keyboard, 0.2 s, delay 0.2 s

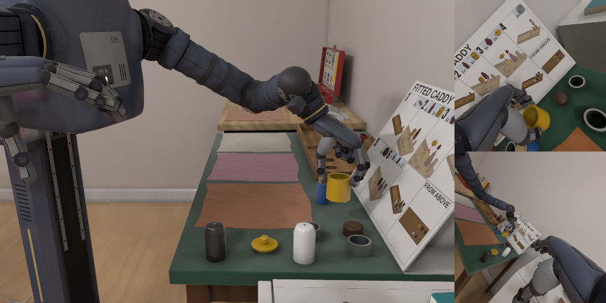R -182 118 445, 43 87 25, 75 -50 43, 96, tips 15 -12 123, 21 106 124, 4 106 125, -13 107 122, -28 104 102. L 231 310 800, 0 100 0, -96 0 28, 43, tips 15 -15 124, 23 -73 125, 6 -73 125, -10 -41 57, -22 -41 52. Base. Camera 1150, -1 29 96, 100 3 0

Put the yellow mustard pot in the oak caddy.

L> d4 r8 w31 q1 x15
